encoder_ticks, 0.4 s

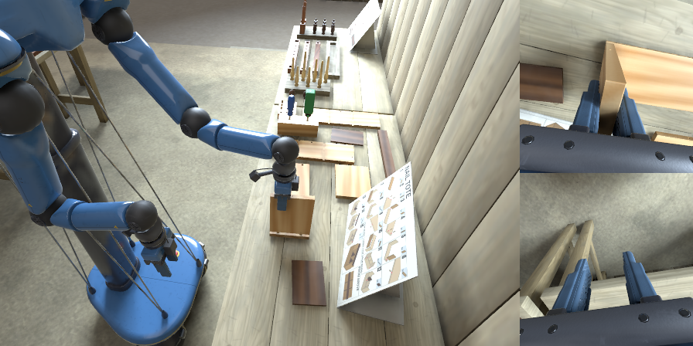R joints 6 -21 131 0 -103 -6, 324 -243 120, 12 -1 -99, 0 100 -1, 41. L joints -22 41 60 0 -101 25, 624 0 174, 0 0 -100, -6 100 0, 20. Torso joints 717. Base. Camera 676 -706 993, -12 71 -69, 99 17 -1
2119,1814,3533,2047,875,1979,41,1803,2517,2730,2049,897,2332,20,717,0,0,2048

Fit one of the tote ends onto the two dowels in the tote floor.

2119,1814,3535,2048,874,1979,41,1802,2511,2741,2049,893,2334,35,716,0,0,2048
